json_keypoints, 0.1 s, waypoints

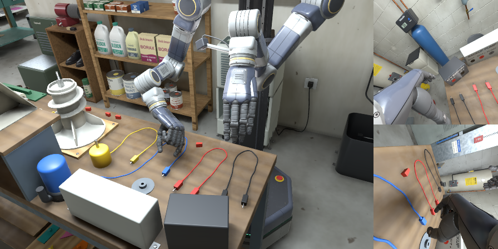R 455 -237 67, 56 -12 -82, 21 98 0, 25, tips 15 19 125, 16 74 125, 6 43 75, -10 40 66, -22 39 60. L 532 -27 251, 0 0 -100, -100 0 0, 96, tips 15 12 123, 21 -106 124, 4 -106 125, -13 -107 122, -28 -104 102. Base. Camera 1137 28 675, -79 -23 -57, -23 97 -7
{"right": {"points": [387.4, -222.7, 165.6, 450.0, -259.2, 67.3, 459.5, -215.3, 67.4], "thumb": [14.8, 18.9, 124.7], "index": [15.5, 74.2, 125.2], "middle": [6.2, 43.4, 74.6], "ring": [-9.8, 40.1, 66.4], "little": [-21.6, 39.4, 59.5]}, "left": {"points": [532.3, -27.4, 371.2, 473.9, -27.1, 251.4, 589.9, -27.1, 251.1], "thumb": [15.1, 12.0, 123.1], "index": [21.1, -105.7, 124.2], "middle": [4.0, -106.2, 125.3], "ring": [-12.5, -106.9, 121.5], "little": [-28.1, -104.4, 102.2]}, "base": [0.0, 0.0, 0.000]}

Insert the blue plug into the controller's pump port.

{"right": {"points": [386.9, -222.1, 161.7, 449.6, -258.2, 63.4, 458.9, -214.4, 63.5], "thumb": [14.6, 18.9, 124.4], "index": [15.5, 74.4, 125.3], "middle": [6.2, 43.7, 74.0], "ring": [-9.8, 40.2, 66.7], "little": [-21.2, 38.6, 59.0]}, "left": {"points": [531.9, -27.4, 370.8, 473.7, -27.2, 250.9, 589.7, -27.3, 250.7]}, "base": [0.3, -0.2, 0.000]}
